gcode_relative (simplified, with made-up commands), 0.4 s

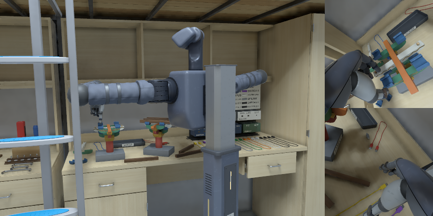R 383 -325 156, -18 20 -96, 96 26 -12, 96, tips 15 -12 123, 21 106 124, 4 106 125, -13 107 122, -28 104 102. L 507 316 243, 0 0 -100, -93 36 0, 25, tips 15 -19 125, 15 -75 126, 6 -43 74, -10 -40 66, -22 -39 59. Base. Camera -918 893 478, 81 -58 -11, -58 -81 -2

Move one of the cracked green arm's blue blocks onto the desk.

T2 G91 G1 X0.5 Y1.4 Z-10.5 A0.0 B0.0 C0.2 S25.1
